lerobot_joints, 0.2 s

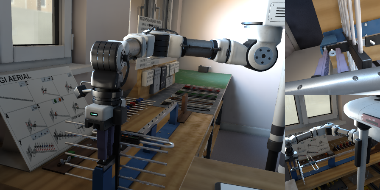R joints -18 93 -95 79 -86 86 98, 560 507 135, 0 0 -100, -2 -100 0, 17. Torso joints 604. Base. Camera 282 1065 410, 32 -92 -21, -94 -34 6
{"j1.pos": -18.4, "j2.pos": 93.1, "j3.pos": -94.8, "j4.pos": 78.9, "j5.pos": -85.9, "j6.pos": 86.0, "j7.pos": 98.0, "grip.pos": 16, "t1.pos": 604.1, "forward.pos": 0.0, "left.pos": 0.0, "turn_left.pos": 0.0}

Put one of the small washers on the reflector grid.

{"j1.pos": -18.5, "j2.pos": 92.4, "j3.pos": -95.4, "j4.pos": 78.9, "j5.pos": -86.4, "j6.pos": 85.3, "j7.pos": 98.0, "grip.pos": 11, "t1.pos": 603.9, "forward.pos": 0.0, "left.pos": 0.0, "turn_left.pos": 0.0}
